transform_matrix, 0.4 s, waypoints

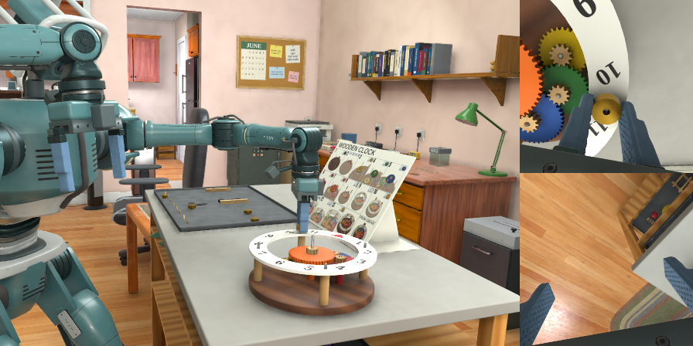R 363 -199 283, 12 0 -99, 0 100 0, 110. L 585 263 109, 0 0 -100, -43 90 0, 26. Base. Camera 871 -772 424, -36 92 -17, 93 37 3
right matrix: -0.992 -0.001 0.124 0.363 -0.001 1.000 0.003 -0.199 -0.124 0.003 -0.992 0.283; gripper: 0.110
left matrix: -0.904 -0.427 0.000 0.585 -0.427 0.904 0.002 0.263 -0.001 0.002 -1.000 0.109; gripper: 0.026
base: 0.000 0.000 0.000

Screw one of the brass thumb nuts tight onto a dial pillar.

left matrix: -0.986 0.166 0.001 0.585 0.166 0.986 0.001 0.263 -0.001 0.002 -1.000 0.109; gripper: 0.041
